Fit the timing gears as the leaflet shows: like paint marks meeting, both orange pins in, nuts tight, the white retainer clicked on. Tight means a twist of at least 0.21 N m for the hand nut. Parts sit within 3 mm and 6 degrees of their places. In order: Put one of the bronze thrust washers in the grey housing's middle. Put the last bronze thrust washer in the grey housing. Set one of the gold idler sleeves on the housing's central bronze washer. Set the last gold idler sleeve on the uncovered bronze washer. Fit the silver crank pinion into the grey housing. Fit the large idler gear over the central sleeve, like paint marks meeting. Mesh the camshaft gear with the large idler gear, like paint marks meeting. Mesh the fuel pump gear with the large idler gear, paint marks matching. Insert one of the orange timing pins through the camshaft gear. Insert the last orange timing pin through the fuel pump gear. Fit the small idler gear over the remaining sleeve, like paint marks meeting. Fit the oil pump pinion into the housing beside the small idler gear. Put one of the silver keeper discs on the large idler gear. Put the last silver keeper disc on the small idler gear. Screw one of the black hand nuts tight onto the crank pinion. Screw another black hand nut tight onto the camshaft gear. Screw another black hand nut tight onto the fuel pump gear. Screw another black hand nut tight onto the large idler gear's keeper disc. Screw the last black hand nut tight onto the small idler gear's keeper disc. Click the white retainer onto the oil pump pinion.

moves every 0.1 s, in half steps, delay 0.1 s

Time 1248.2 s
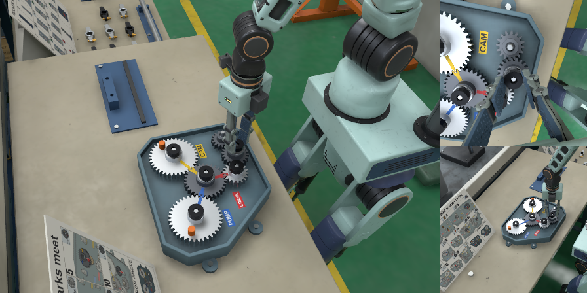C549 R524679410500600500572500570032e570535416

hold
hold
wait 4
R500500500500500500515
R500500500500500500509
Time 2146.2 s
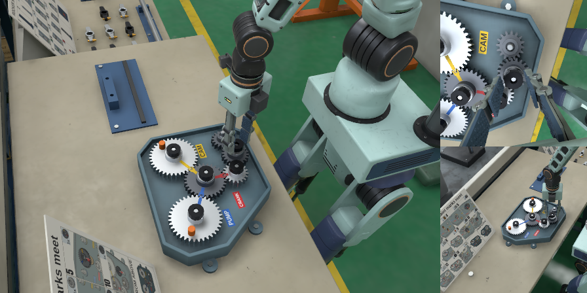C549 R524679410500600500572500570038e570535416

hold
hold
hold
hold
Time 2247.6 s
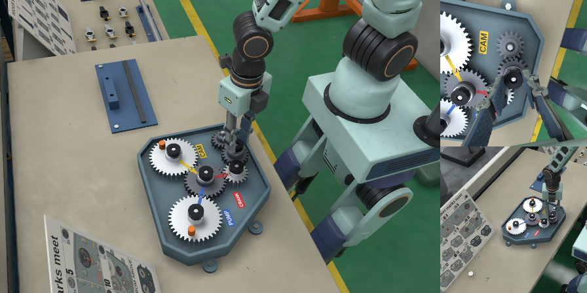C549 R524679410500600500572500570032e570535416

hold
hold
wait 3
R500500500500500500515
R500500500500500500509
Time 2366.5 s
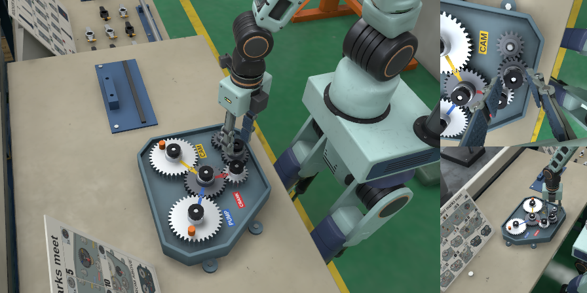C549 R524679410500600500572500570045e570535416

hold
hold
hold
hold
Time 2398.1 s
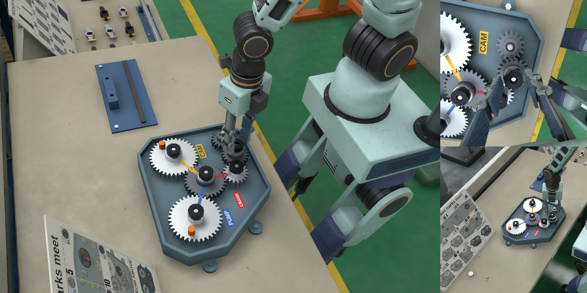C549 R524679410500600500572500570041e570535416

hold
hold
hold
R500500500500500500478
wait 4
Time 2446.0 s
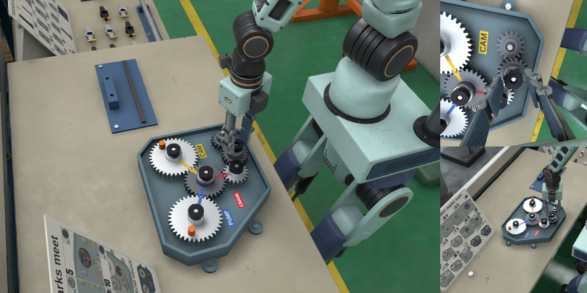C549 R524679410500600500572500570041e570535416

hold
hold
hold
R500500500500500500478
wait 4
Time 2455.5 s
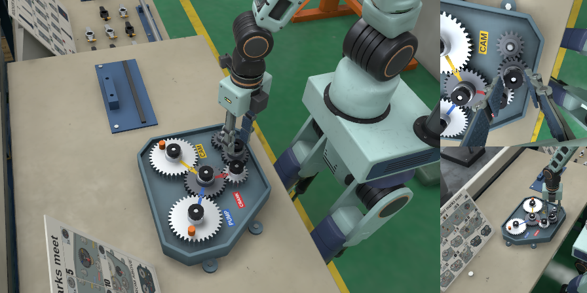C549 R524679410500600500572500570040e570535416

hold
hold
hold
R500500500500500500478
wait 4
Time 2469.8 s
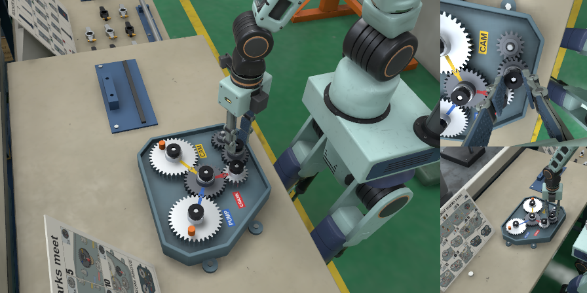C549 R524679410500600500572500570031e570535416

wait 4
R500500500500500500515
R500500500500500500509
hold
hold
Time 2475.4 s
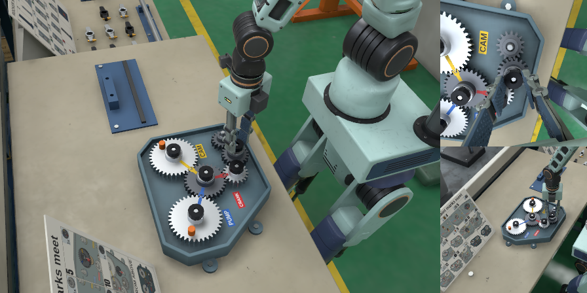C549 R524679410500600500572500570032e570535416

hold
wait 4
R500500500500500500515
R500500500500500500509
hold
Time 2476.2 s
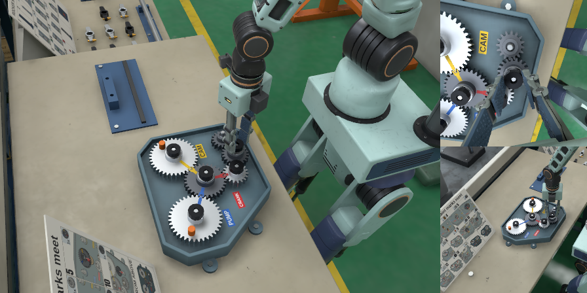C549 R524679410500600500572500570036e570535416

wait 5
R500500500500500500478
hold
hold
hold
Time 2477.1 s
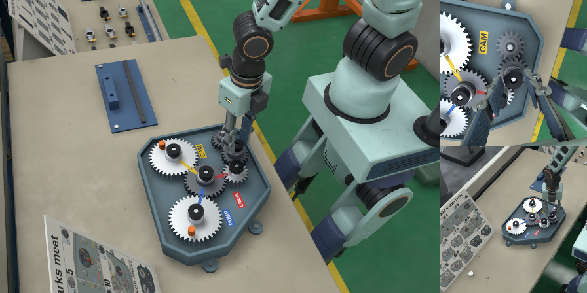C549 R524679410500600500572500570035e570535416

hold
hold
hold
hold
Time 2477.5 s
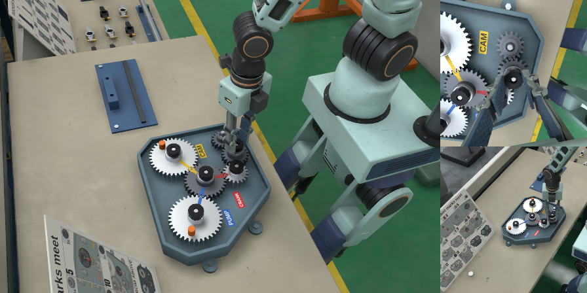C549 R524679410500600500572500570031e570535416

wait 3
R500500500500500500515
R500500500500500500509
hold
hold
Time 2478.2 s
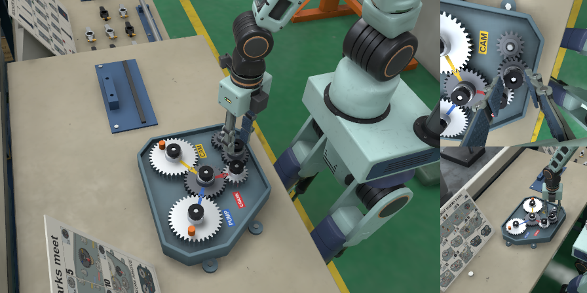C549 R524679410500600500572500570040e570535416

hold
hold
hold
hold
R500500500500500500478
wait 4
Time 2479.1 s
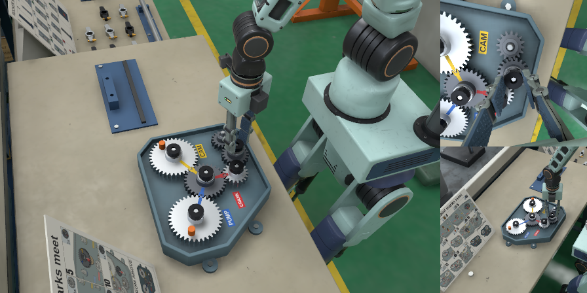C549 R524679410500600500572500570032e570535416

hold
hold
hold
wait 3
R500500500500500500514
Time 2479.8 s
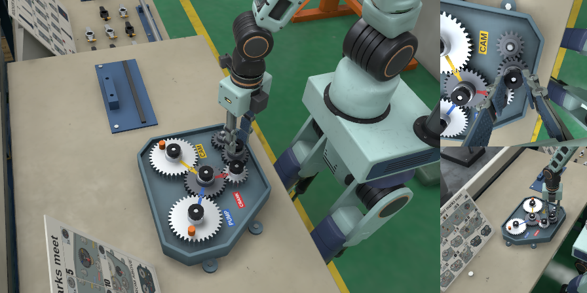C549 R524679410500600500572500570031e570535416

R500500500500500500509
hold
hold
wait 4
R500500500500500500478
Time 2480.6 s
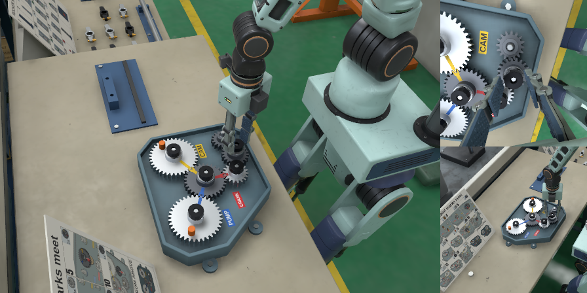C549 R524679410500600500572500570041e570535416

hold
hold
hold
hold
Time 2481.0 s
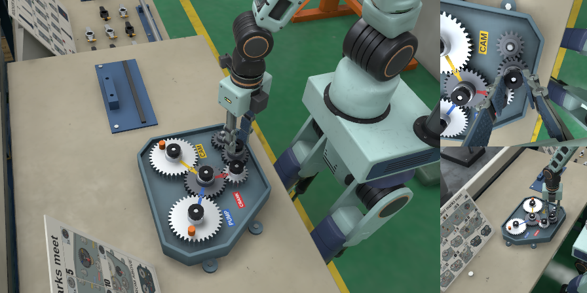C549 R524679410500600500572500570032e570535416

hold
hold
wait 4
R500500500500500500515
R500500500500500500509
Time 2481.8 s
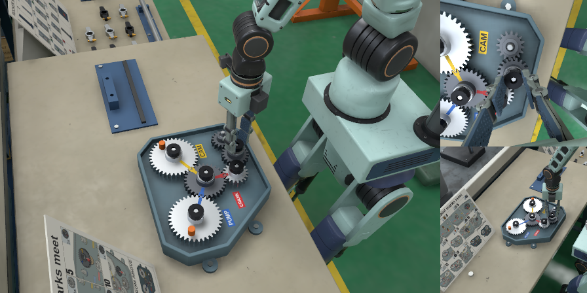C549 R524679410500600500572500570031e570535416

hold
hold
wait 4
R500500500500500500478
hold
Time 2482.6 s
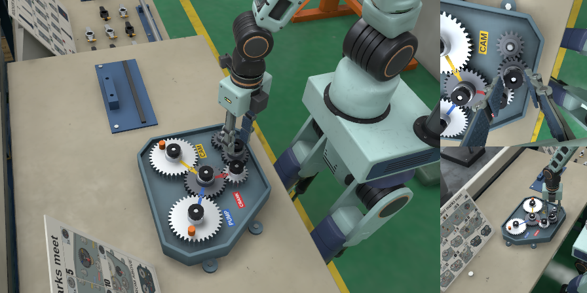C549 R524679410500600500572500570041e570535416

hold
hold
hold
hold
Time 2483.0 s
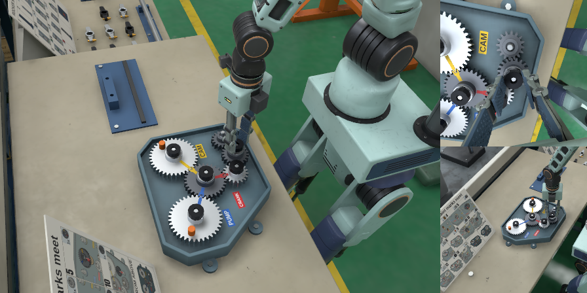C549 R524679410500600500572500570032e570535416

hold
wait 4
R500500500500500500514
R500500500500500500509
hold
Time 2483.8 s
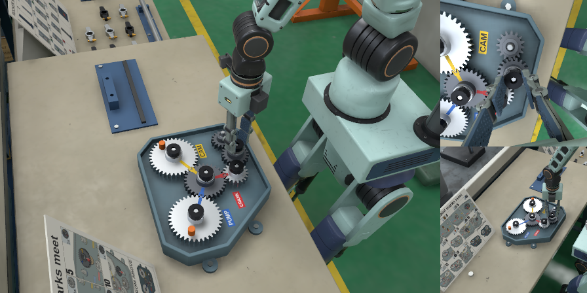C549 R524679410500600500572500570032e570535416

hold
hold
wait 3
R500500500500500500478
hold
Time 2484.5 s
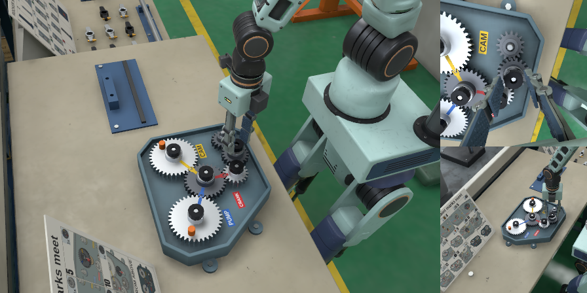C549 R524679410500600500572500570040e570535416

hold
hold
hold
hold
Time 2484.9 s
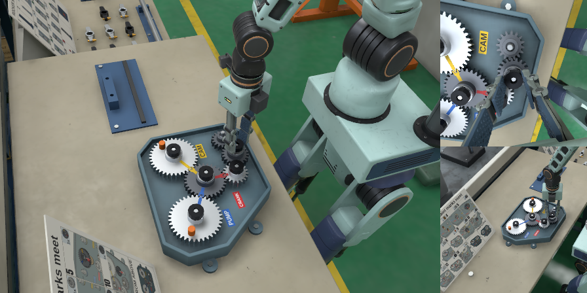C549 R524679410500600500572500570031e570535416

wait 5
R500500500500500500514
R500500500500500500509
hold
hold
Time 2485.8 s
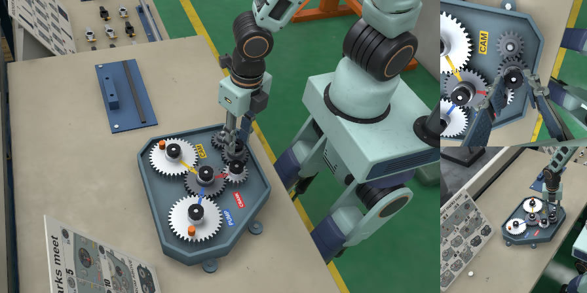C549 R524679410500600500572500570039e570535416

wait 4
R500500500500500500478
hold
hold
hold
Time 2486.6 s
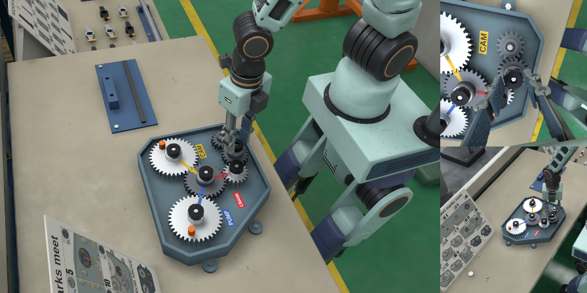C549 R524679410500600500572500570033e570535416

hold
hold
hold
hold
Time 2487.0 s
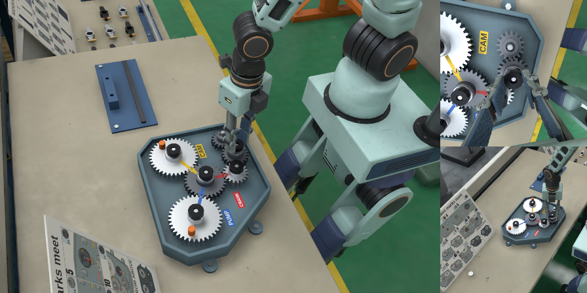C549 R524679410500600500572500570031e570535416

hold
hold
hold
R500500500500500500515
R500500500500500500509
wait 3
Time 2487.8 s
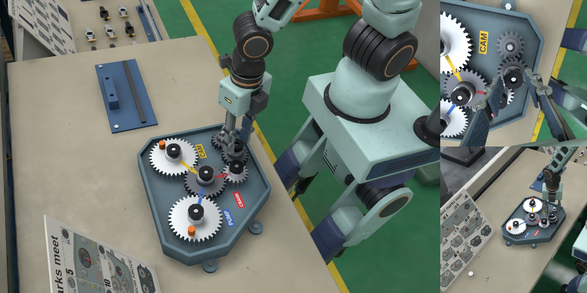C549 R524679410500600500572500570040e570535416

hold
hold
hold
R500500500500500500478
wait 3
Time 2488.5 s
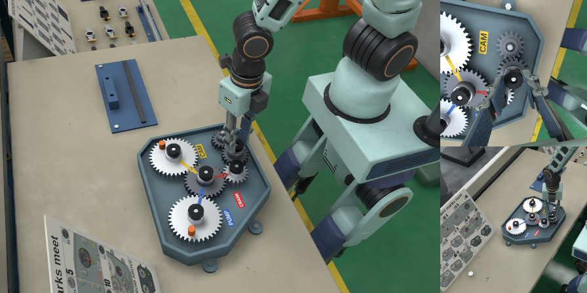C549 R524679410500600500572500570032e570535416

hold
hold
hold
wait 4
R500500500500500500514
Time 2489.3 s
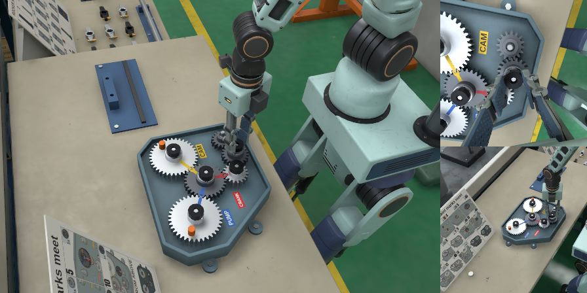C549 R524679410500600500572500570031e570535416

R500500500500500500509
hold
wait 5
R500500500500500500478
hold
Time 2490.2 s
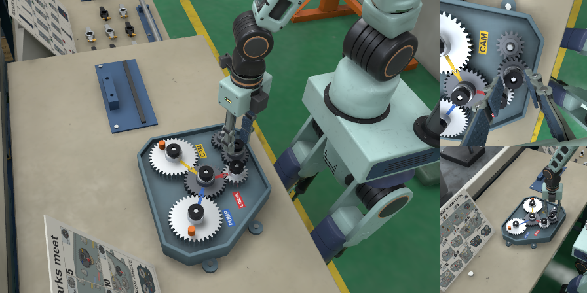C549 R524679410500600500572500570040e570535416

hold
hold
hold
hold
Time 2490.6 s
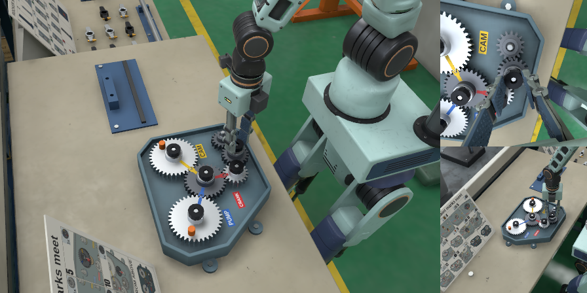C549 R524679410500600500572500570032e570535416

hold
hold
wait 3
R500500500500500500515
R500500500500500500509
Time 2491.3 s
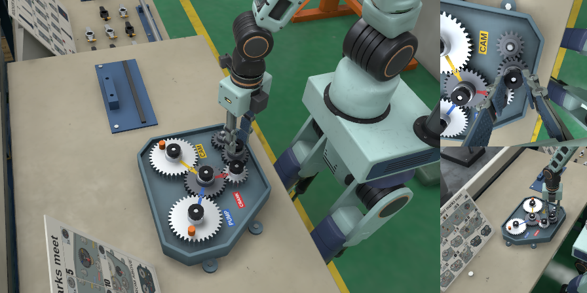C549 R524679410500600500572500570032e570535416

hold
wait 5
R500500500500500500478
hold
hold
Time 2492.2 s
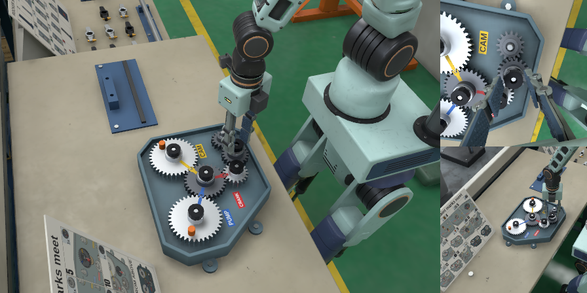C549 R524679410500600500572500570040e570535416

hold
hold
hold
hold
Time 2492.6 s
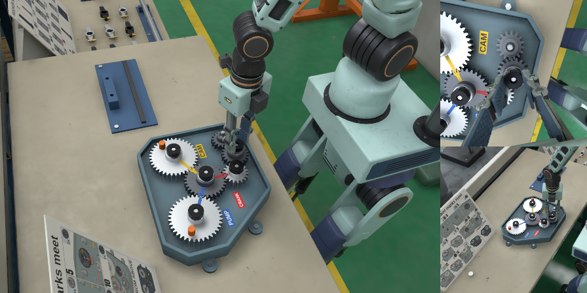C549 R524679410500600500572500570031e570535416

hold
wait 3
R500500500500500500515
R500500500500500500509
hold
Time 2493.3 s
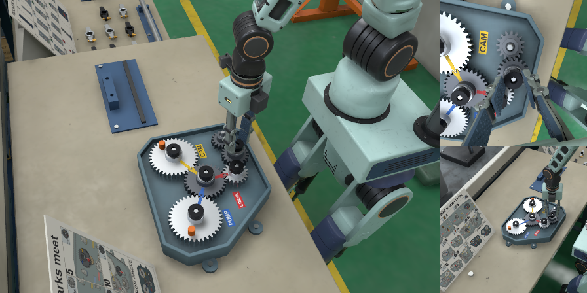C549 R524679410500600500572500570038e570535416

hold
hold
hold
hold
hold
R500500500500500500478
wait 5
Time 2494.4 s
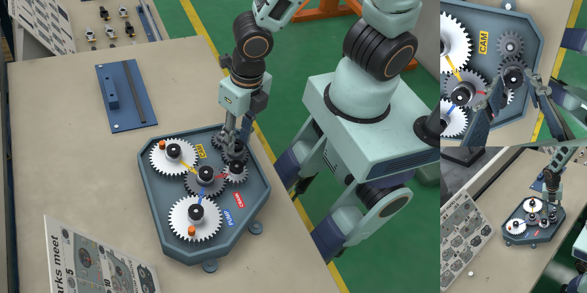C549 R524679410500600500572500570036e570535416

hold
hold
hold
hold
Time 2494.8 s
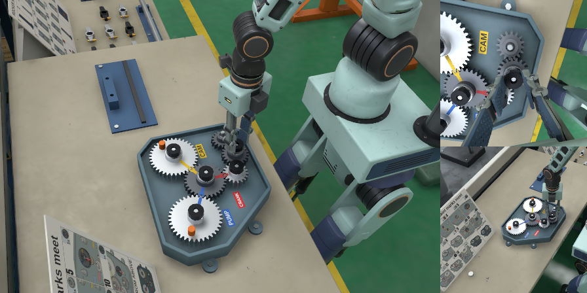C549 R524679410500600500572500570031e570535416

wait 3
R500500500500500500514
R500500500500500500509
hold
hold
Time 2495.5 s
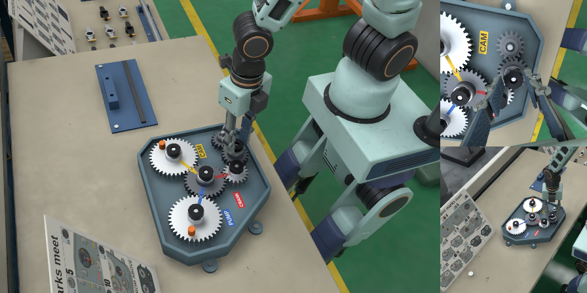C549 R524679410500600500572500570041e570535416

hold
hold
hold
hold
R500500500500500500478
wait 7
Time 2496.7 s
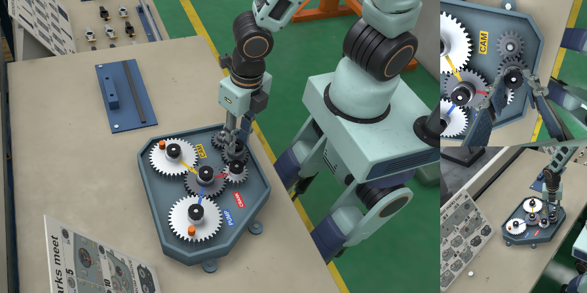C549 R524679410500600500572500570032e570535416

hold
hold
hold
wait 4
R500500500500500500515
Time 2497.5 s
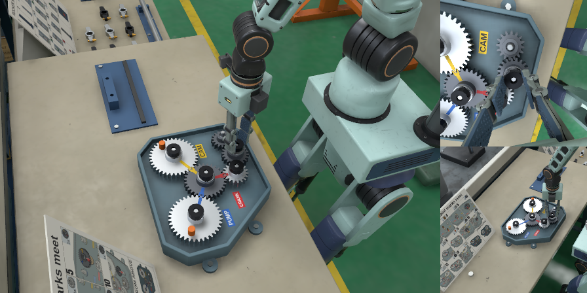C549 R524679410500600500572500570031e570535416

R500500500500500500509
hold
hold
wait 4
R500500500500500500478
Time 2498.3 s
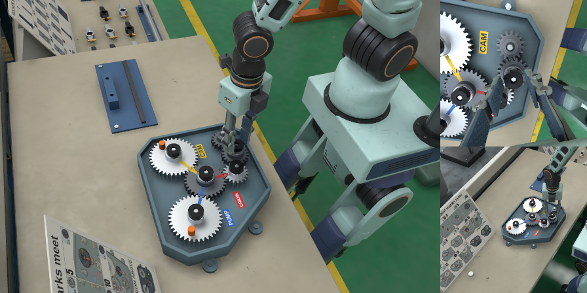C549 R524679410500600500572500570041e570535416

hold
hold
hold
hold
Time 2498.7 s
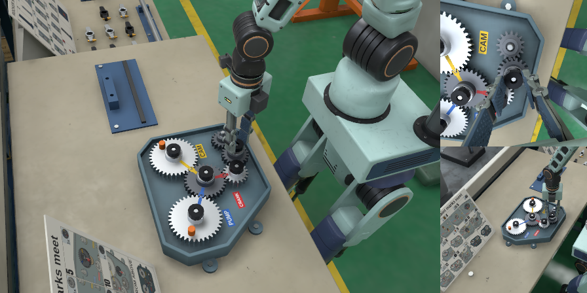C549 R524679410500600500572500570032e570535416

hold
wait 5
R500500500500500500514
R500500500500500500509
hold
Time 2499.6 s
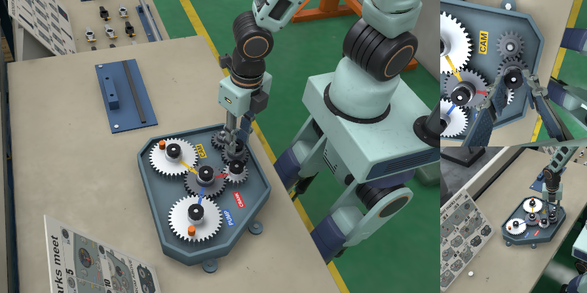C549 R524679410500600500572500570032e570535416

hold
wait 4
R500500500500500500478
hold
hold
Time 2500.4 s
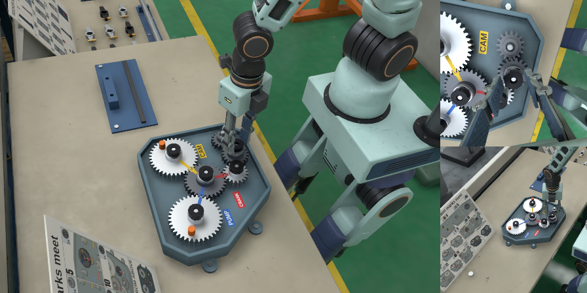C549 R524679410500600500572500570041e570535416

hold
hold
hold
hold
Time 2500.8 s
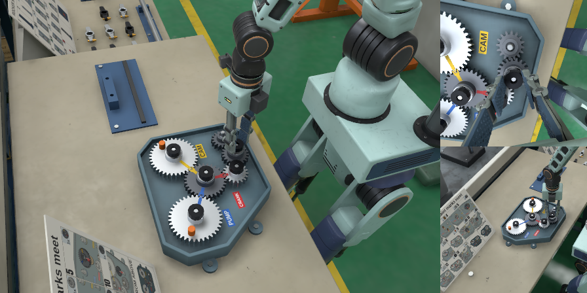C549 R524679410500600500572500570032e570535416

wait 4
R500500500500500500514
R500500500500500500509
hold
hold
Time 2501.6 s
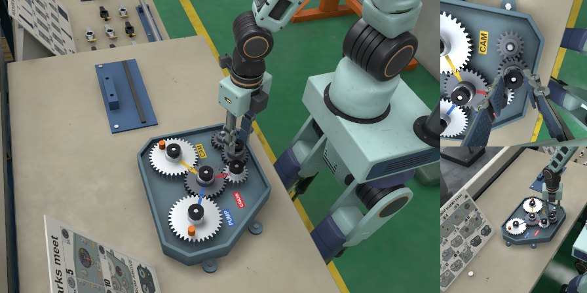C549 R524679410500600500572500570040e570535416

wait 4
R500500500500500500478
hold
hold
hold
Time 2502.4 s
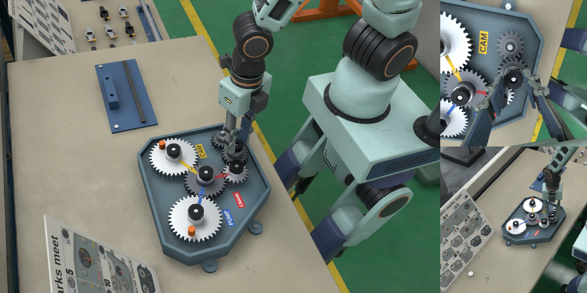C549 R524679410500600500572500570032e570535416

hold
hold
hold
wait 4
R500500500500500500514
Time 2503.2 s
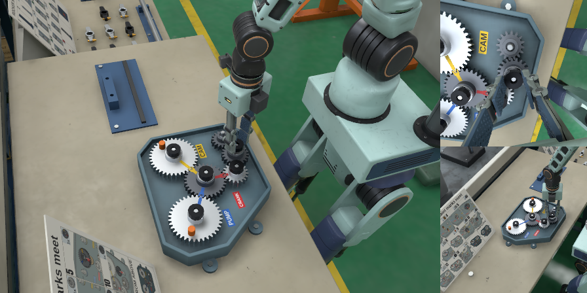C549 R524679410500600500572500570031e570535416

R500500500500500500509
hold
hold
hold
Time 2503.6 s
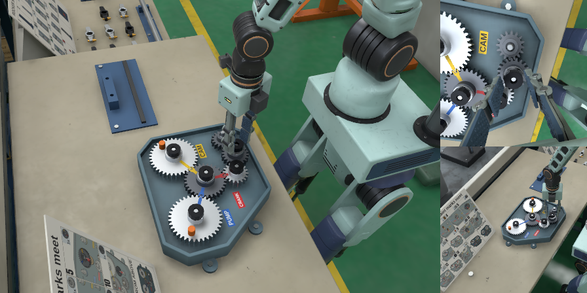C549 R524679410500600500572500570041e570535416

hold
hold
hold
R500500500500500500478
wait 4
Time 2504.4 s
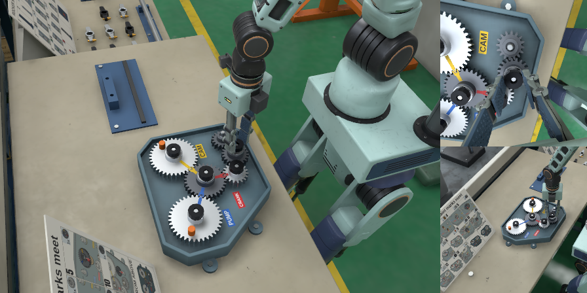C549 R524679410500600500572500570032e570535416

hold
hold
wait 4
R500500500500500500514
R500500500500500500509
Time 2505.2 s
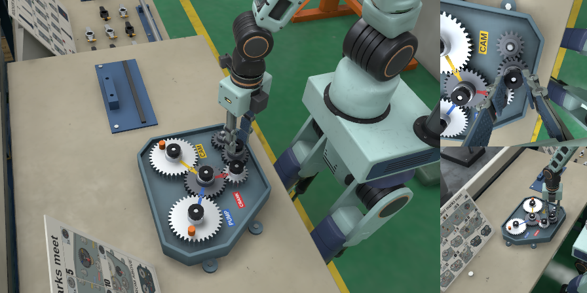C549 R524679410500600500572500570031e570535416

hold
hold
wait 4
R500500500500500500478
hold
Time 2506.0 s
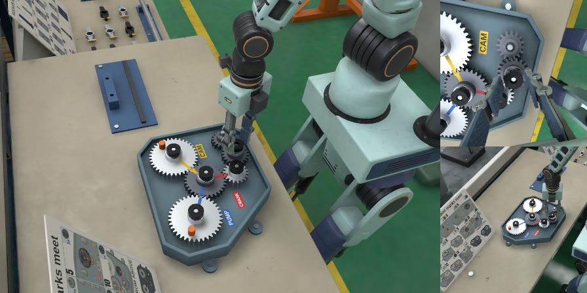C549 R524679410500600500572500570041e570535416

hold
hold
hold
hold
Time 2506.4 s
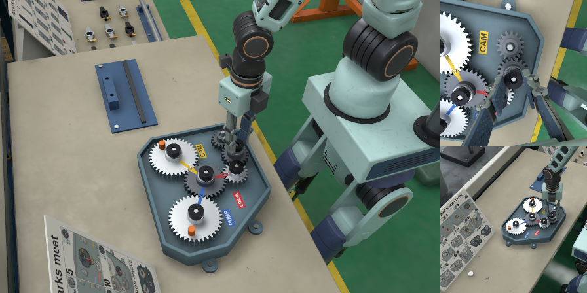C549 R524679410500600500572500570032e570535416

hold
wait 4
R500500500500500500515
R500500500500500500509
hold
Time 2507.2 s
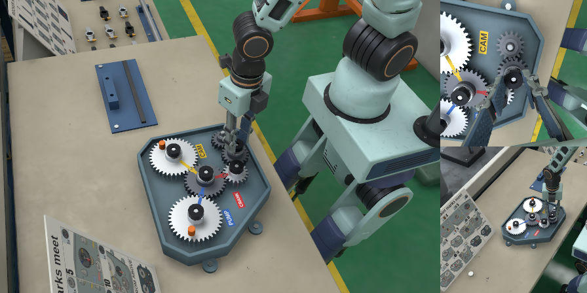C549 R524679410500600500572500570035e570535416

hold
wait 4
R500500500500500500478
hold
hold
